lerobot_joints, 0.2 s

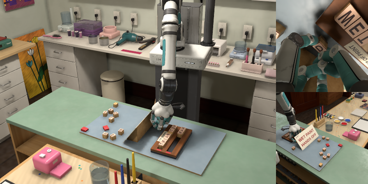R joints -14 43 108 -17 36 47, 526 72 37, -7 -20 -98, 95 -32 0, 17, tips 0 -26 148, -14 4 118, 6 10 147, -7 10 148, 20 7 91. Torso joints 723. Base. Camera 1795 496 927, -82 -34 -46, -37 93 -4
{"j1.pos": -14.1, "j2.pos": 43.2, "j3.pos": 108.3, "j4.pos": -17.1, "j5.pos": 36.4, "j6.pos": 47.3, "grip.pos": 11, "thumb_x.pos": 0.0, "thumb_y.pos": -25.9, "thumb_z.pos": 147.8, "index_x.pos": -13.8, "index_y.pos": 4.2, "index_z.pos": 118.5, "middle_x.pos": 6.3, "middle_y.pos": 9.8, "middle_z.pos": 147.4, "ring_x.pos": -6.9, "ring_y.pos": 10.0, "ring_z.pos": 147.9, "little_x.pos": 19.9, "little_y.pos": 7.0, "little_z.pos": 91.5, "t1.pos": 722.9, "forward.pos": 0.0, "left.pos": 0.0, "turn_left.pos": 0.0}

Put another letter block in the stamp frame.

{"j1.pos": -14.3, "j2.pos": 42.2, "j3.pos": 104.7, "j4.pos": -11.3, "j5.pos": 42.8, "j6.pos": 53.3, "grip.pos": 1, "thumb_x.pos": 0.0, "thumb_y.pos": -18.8, "thumb_z.pos": 144.9, "index_x.pos": -16.7, "index_y.pos": 5.3, "index_z.pos": 114.8, "middle_x.pos": 2.8, "middle_y.pos": 4.6, "middle_z.pos": 144.9, "ring_x.pos": -3.3, "ring_y.pos": 5.3, "ring_z.pos": 145.2, "little_x.pos": 19.6, "little_y.pos": 6.6, "little_z.pos": 93.0, "t1.pos": 722.8, "forward.pos": 0.0, "left.pos": 0.2, "turn_left.pos": 0.0}
